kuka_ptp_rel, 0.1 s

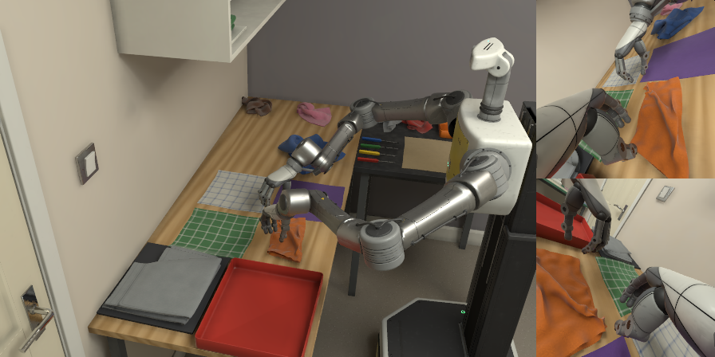R joints 61 42 -76 97 34 -37 50, 722 -32 66, 17 15 -97, 76 61 23, 32, tips 15 26 134, 25 75 135, 7 75 135, -11 76 131. L joints 62 58 -71 105 69 -42 15, 681 160 83, 2 -2 -100, -64 77 -3, 39, tips 14 -23 134, 25 -78 135, 6 -78 135, -11 -79 131. Torso joints 682. Base. Camera 493 1594 1195, 13 -84 -53, -99 -15 0

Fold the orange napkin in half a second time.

R: PTP_REL {A1 1.10, A2 0.81, A3 -1.62, A4 -0.98, A5 3.40, A6 4.64, A7 -3.94}
R: GRIP(32.1)
L: GRIP(38.7)
